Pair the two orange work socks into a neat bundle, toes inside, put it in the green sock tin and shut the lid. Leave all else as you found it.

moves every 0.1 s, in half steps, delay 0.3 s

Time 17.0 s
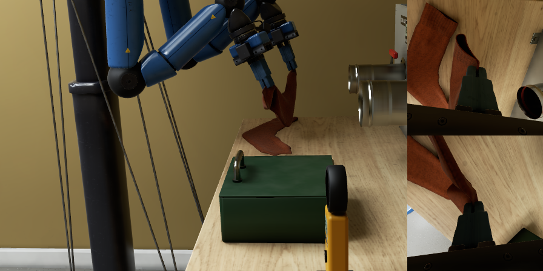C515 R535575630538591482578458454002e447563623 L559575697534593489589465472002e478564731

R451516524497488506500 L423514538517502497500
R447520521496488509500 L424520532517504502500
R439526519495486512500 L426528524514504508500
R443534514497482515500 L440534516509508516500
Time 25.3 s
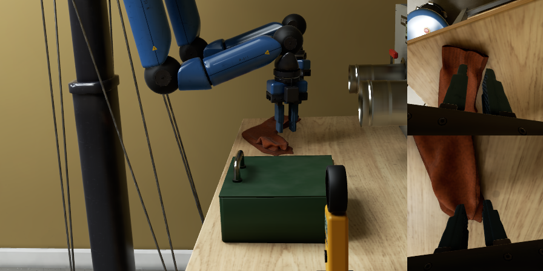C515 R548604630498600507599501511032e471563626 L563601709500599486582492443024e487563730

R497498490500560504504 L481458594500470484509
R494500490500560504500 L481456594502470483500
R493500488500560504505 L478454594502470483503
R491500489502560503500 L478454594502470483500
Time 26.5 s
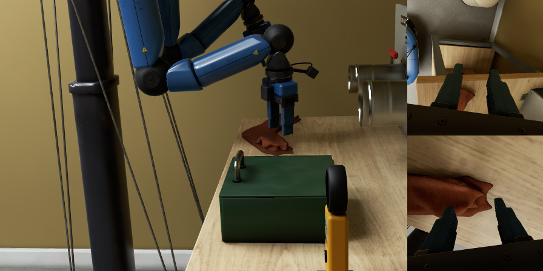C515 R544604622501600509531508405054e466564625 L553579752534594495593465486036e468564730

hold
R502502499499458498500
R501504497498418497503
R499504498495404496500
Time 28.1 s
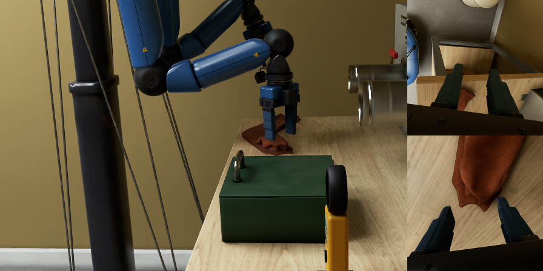C515 R544607622500600500558500581062e466564626 L553579752534594495593465486036e468564730

R499518503504414500500
R499530503512428500500
R499538503514446501500
R499534503510470501500
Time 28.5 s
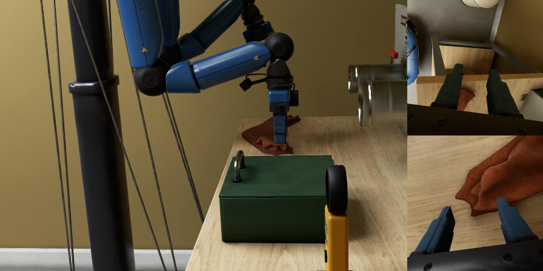C515 R544610622500600501502499600062e465564626 L553579752534594495593465486036e468564730

R498526501
R500514500
R498508501500500500460
R500508500501500502460
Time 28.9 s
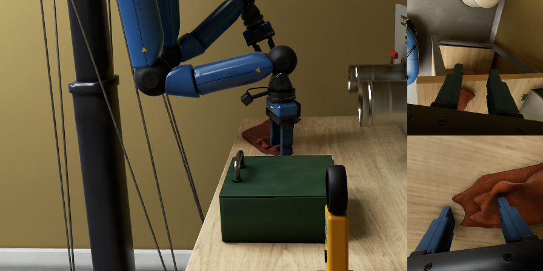C515 R544617623498600508476491597062e466564625 L553579752534594495593465486036e468564730

R500506500501500502460
hold
hold
R498506504503500501460
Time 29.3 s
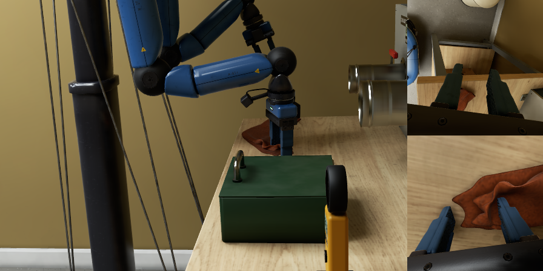C515 R544617623498600507476492597062e466564625 L553579752534594495593465486036e468564730

R497504502503500501490
R497506499501500502490
R499506498498502501490
R499506498498502501490
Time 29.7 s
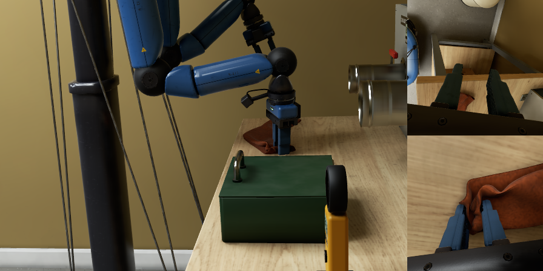C515 R544617623498600509475491596023e466564625 L553579752534594495593465486036e468564730

R497506499500500500490
R497506499500500500492
R499506498498502501493
R498506497498502501493
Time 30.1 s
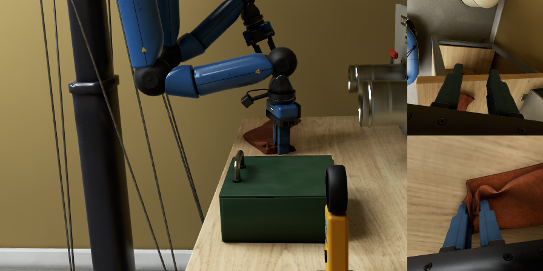C515 R544617623498600509475491596013e466564625 L553579752534594495593465486036e468564730

R497506499498500501493
hold
hold
hold
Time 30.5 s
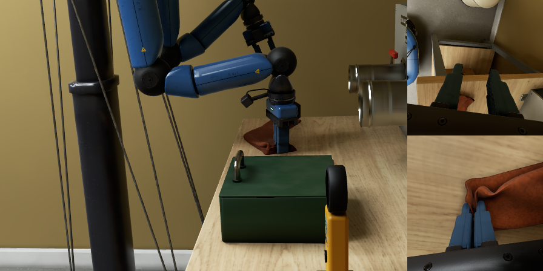C515 R544617623498600509476491597007e466564625 L553579752534594495593465486036e468564730

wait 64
R493476520496508498500
R487444542493514495500
R485430555492514493500
R486430559492514491500
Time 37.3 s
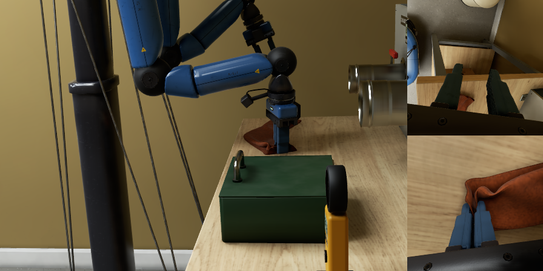C515 R543613626500600507479494598007e465564626 L553579752534594495593465486036e468564730

R485434562496520489500
R482440566499524487500
R484450572503526485500
R487460577504530484500
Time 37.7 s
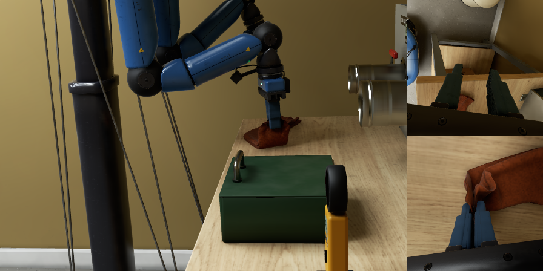C515 R540598639508600501492500600007e460564626 L553579752534594495593465486036e468564730

R496476581504532486500
R504492583499532491500
R511508579495530499500
R520522574493528504500
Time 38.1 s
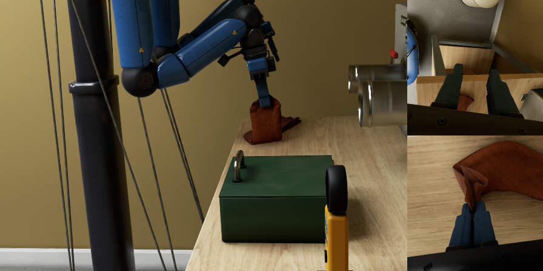C515 R538591657520598499515498599007e458564626 L553579752534594495593465486036e468564730

R524532569492528507500
R524538562491526508500
R518540552486518512500
R513540539482510517500
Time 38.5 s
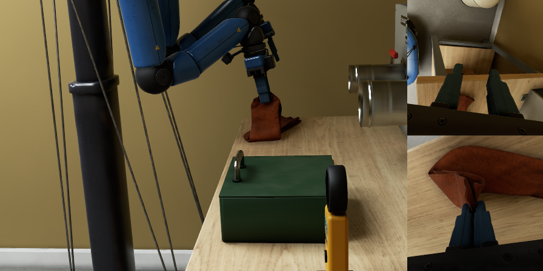C515 R541595671516598490534504594007e469563634 L553579752534594495593465486036e468564730

R510542529480504521500
R509546527478500522500
R510546525478500522500
R508542521481502520500
